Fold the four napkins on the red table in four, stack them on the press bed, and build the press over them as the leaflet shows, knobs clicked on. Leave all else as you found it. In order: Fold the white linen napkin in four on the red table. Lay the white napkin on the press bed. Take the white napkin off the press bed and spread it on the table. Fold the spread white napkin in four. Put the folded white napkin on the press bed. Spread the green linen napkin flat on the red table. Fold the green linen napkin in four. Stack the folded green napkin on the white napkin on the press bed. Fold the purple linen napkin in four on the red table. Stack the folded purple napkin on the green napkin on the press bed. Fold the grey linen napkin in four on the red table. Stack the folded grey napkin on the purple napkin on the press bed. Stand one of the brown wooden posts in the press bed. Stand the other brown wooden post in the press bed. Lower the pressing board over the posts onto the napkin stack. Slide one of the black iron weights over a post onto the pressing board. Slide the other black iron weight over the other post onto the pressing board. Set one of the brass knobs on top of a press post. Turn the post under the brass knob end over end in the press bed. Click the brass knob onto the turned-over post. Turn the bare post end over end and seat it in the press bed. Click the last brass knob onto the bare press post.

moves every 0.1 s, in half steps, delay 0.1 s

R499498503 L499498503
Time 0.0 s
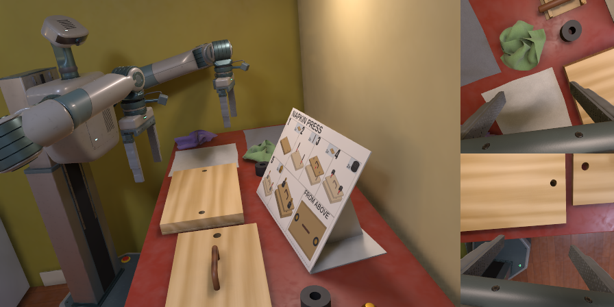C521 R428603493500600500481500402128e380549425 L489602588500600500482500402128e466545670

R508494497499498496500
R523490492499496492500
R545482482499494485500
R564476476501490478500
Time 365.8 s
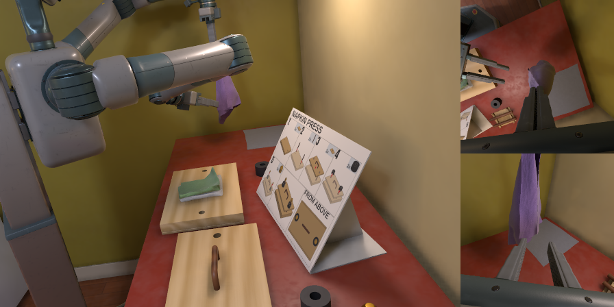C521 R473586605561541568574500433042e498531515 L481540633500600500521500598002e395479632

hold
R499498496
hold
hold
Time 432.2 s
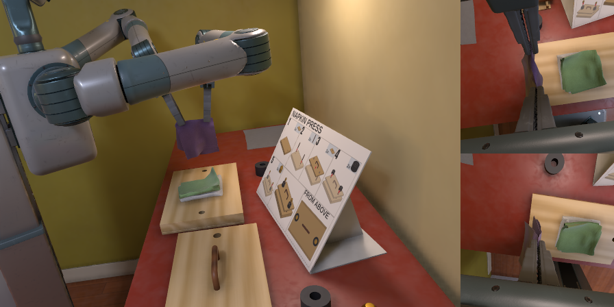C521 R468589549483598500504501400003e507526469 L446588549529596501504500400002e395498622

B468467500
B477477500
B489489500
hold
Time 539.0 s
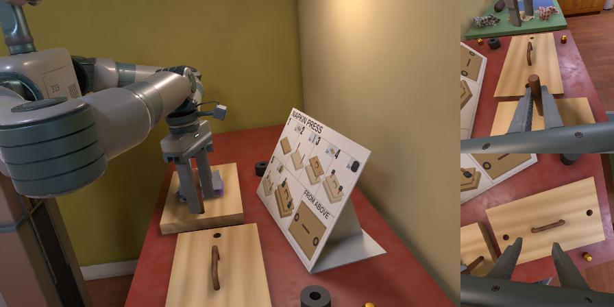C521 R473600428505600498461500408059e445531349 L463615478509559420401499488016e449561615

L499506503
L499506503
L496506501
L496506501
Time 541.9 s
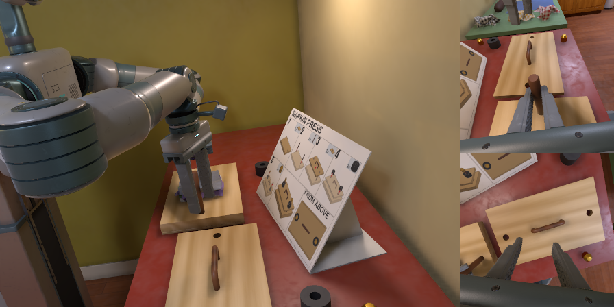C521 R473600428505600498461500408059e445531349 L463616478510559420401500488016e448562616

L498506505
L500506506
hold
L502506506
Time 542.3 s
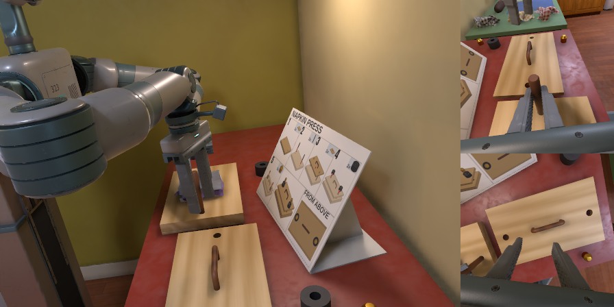C521 R473600428505600498461500408059e445531349 L463616478510558419401499488016e448562616

L503504503
L503506503
L503506503
L503506503
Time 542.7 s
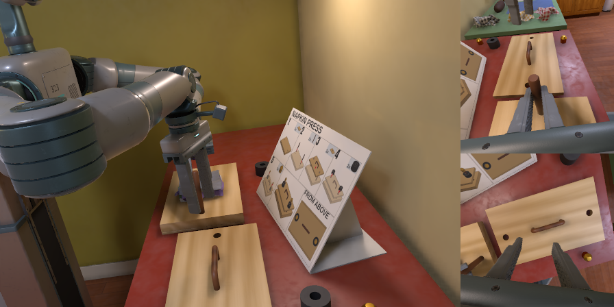C521 R473600428505600498461500408059e445531349 L463616478509558419401498488016e449561616

L504506501
L504506499
L501506497
hold
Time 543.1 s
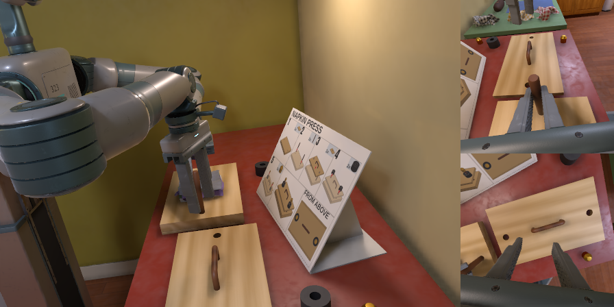C521 R473600429505600498461500408059e445531349 L463616478508559420401498488016e449561615

L501504497
L501504496
L499504496
L497504497
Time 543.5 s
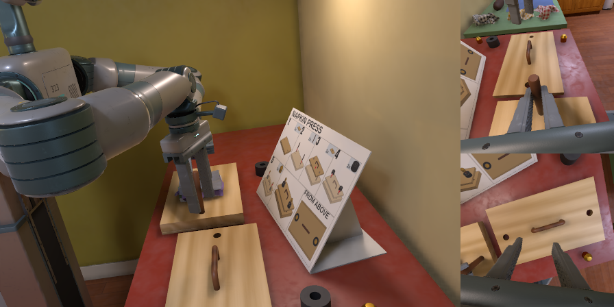C521 R473600429505600498461500408059e445531349 L463616478509560420401498488016e450561615

L495504498
L493504498
L493504498
L493504498
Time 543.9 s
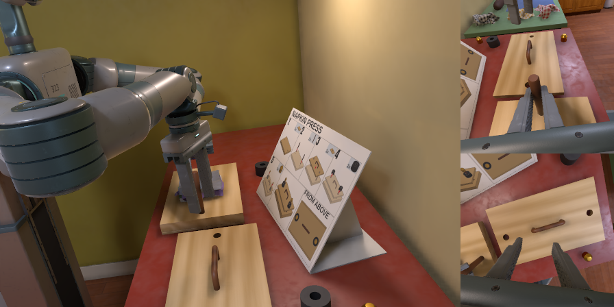C521 R473600429505600498461500408059e445531349 L463616478510560420401499487016e449562615

L492502501
L492504503
hold
L492504503
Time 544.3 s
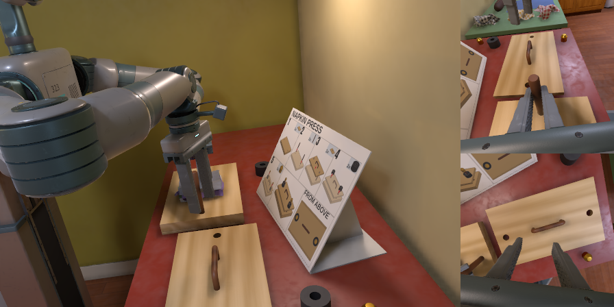C521 R473600428505600498461500408059e445531349 L463616478510559420401500487016e448563615

L493504504
hold
L496504506
L496506508
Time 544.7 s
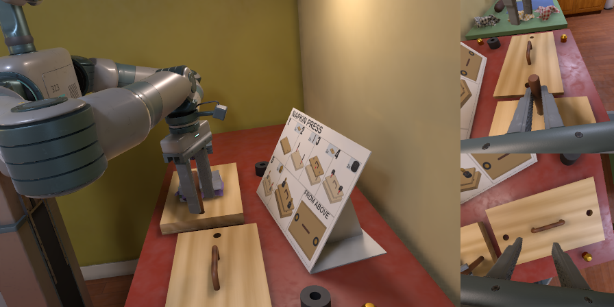C521 R473600428505600498461500408059e445531349 L463616478510559420401500487016e448563616

L498506507
L500506506
hold
L503506508
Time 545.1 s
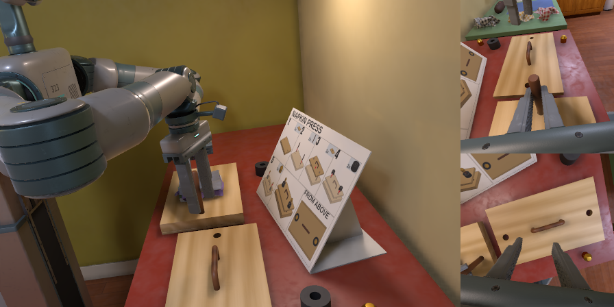C521 R473600428505600498461500408059e445531349 L463616478510558419401499488016e448562616

L504506507
L504506505
L506506504
hold
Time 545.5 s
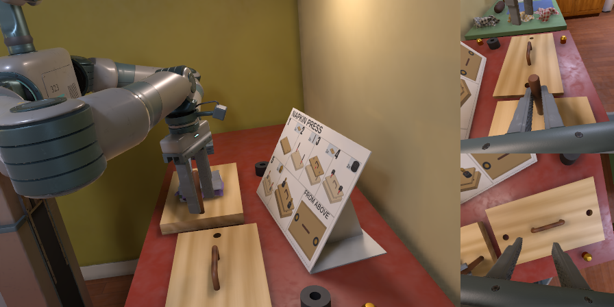C521 R473600428505600498461500408059e445531349 L463616479509558419401498488016e448561616

L505506502
L504506501
L502506499
L502506499
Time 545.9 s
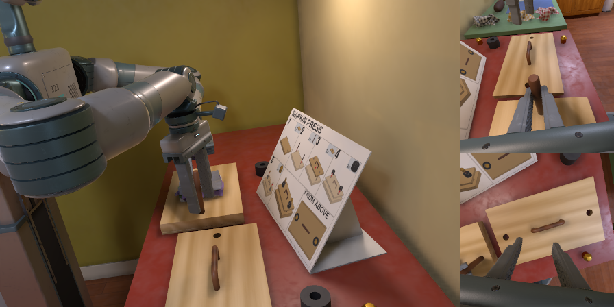C521 R473600428505600498461500408059e445531349 L463616478508559419401498488016e449561615

L501506497
hold
L497504499
hold
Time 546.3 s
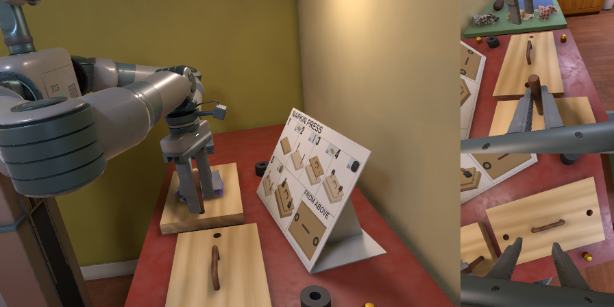C521 R473600429505600498461500408059e445531349 L463616478509559420401498488016e449561615

L496504501
hold
hold
L499504503
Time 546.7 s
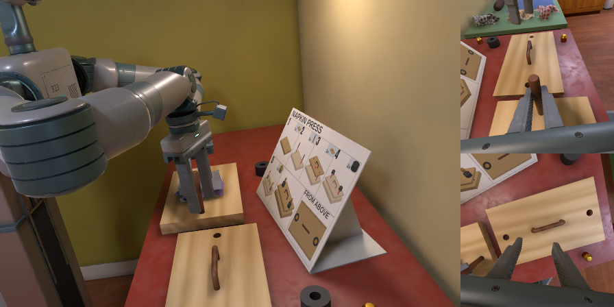C521 R473600429505600498461500408059e445531349 L463616478509559420401499488016e449562615

L496504501502504499500
hold
L498504501502500499500
L501504502502494499500
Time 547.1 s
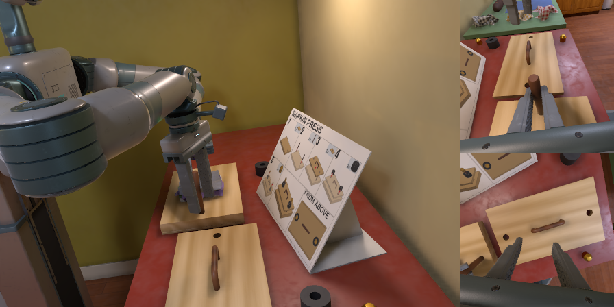C521 R473600429505600498461500408059e445531349 L463616478508559420401499489016e449561615

L499506503
L499504503500498500500
L499504503501504502500
L498504501503506501500
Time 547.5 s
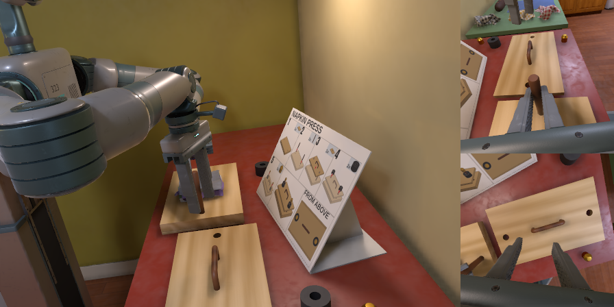C521 R473600429505600498461500408059e445531349 L463616478510559420401499487016e448562616

L498506501503502501500
L498506501502496499500
L498506501502492499500
L497504499502496499500
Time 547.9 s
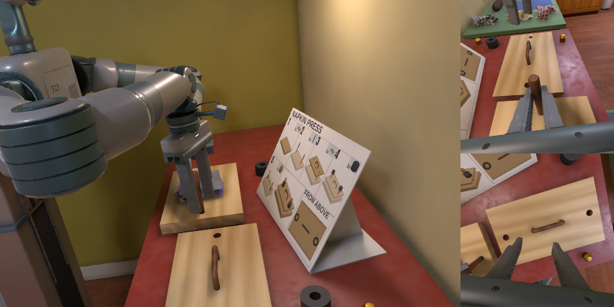C521 R473600428505600498461500408059e445531349 L463616478509559420401499488016e448562615

L496504501502504499500
L496504501501508502500
L496504501501504502500
L498506501503496501500
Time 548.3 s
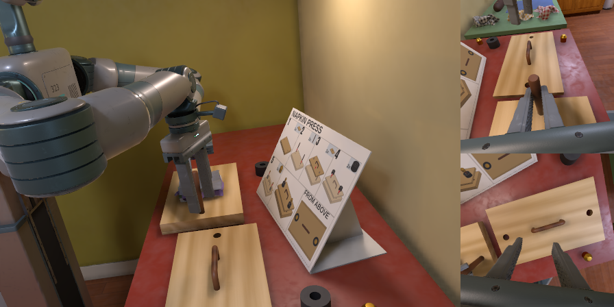C521 R473600429505600498461500408059e445531349 L463616478508559420401499489016e449560615

L496506499502492499500
L494504502
L495504504500502500500
L498504505501508502500
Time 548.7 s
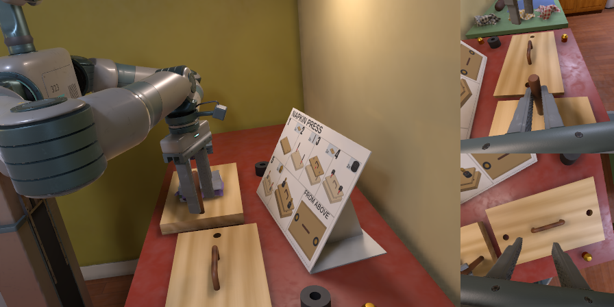C521 R473600428505600498461500408059e445531349 L463616478511559420401500486016e448564616

L499506503
L500506500503500501500
L501506502504492501500
L503504501
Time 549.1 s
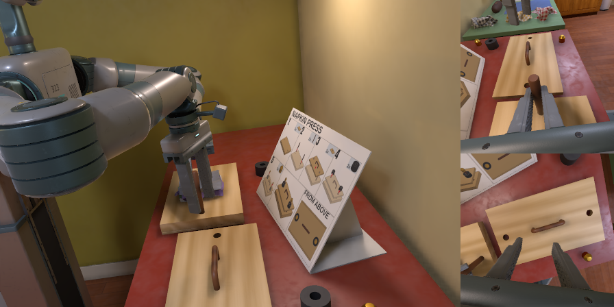C521 R473600428505600498461500408059e445531349 L463616478508559420401499489016e449561616

L501504502502498499500
L499506503502506499500
L500506500
L500506500502502499500
